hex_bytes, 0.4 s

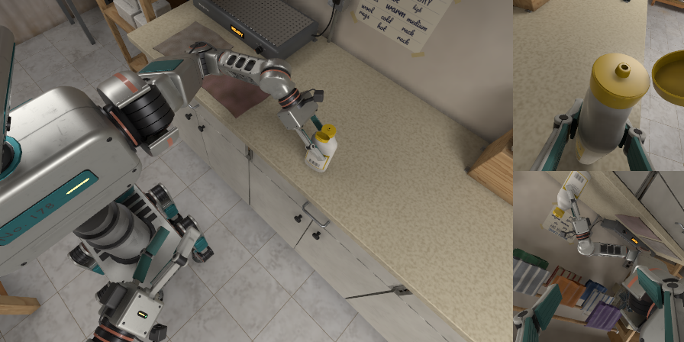R -154 573 144, 38 12 92, -68 70 19, 110. L 218 742 447, 60 64 -48, -62 0 -78, 44. Camera 851, 1 89 45, 100 -2 0

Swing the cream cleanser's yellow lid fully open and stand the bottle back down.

8008008008008008003CB7FF80480780480980249A
